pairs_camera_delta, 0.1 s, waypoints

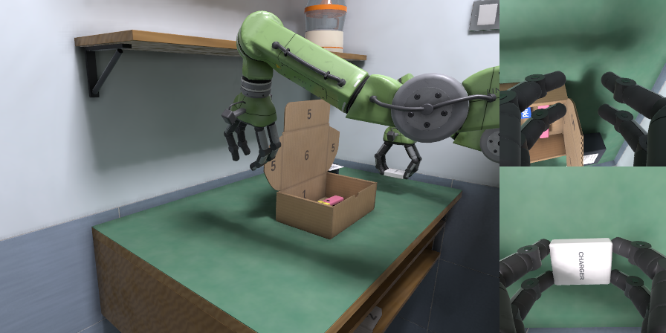R 459 16 1097, -1 97 26, -76 -18 63, 55, tips 18 -37 147, 18 34 146, -18 34 146, -18 -37 146. L 1 -21 767, -7 83 55, -76 -40 51, 33, tips 19 25 147, 18 -24 146, -18 -25 146, -18 25 146. Base. Camera 366, 1 -97 -26

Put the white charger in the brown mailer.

R: position x=-3 y=-1 z=-1 rotation rx=-0.1 ry=-0.9 rz=-0.3 grip=-15 thumb thumb_x=+0 thumb_y=+10 thumb_z=-2 index index_x=+0 index_y=-16 index_z=-4 middle middle_x=+0 middle_y=-15 middle_z=-3 ring ring_x=+0 ring_y=+16 ring_z=-3 | L: position x=+0 y=+0 z=+0 grip=+1 thumb thumb_x=+0 thumb_y=+0 thumb_z=+0 index index_x=+0 index_y=+0 index_z=+0 middle middle_x=+0 middle_y=+0 middle_z=+0 ring ring_x=+0 ring_y=+1 ring_z=+0 | base forward=+0 left=+0 turn_left=+0.0
